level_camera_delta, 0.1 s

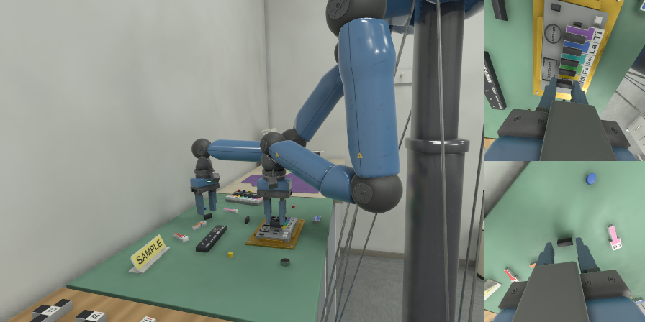R -145 325 1033, 1 100 0, 73 0 69, 45. L 85 304 838, 0 100 0, 94 0 -33, 31. Base. Camera 1161, -1 15 99, 100 5 0

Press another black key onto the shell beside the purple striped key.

R500503500500500500500 L500503499500500500491
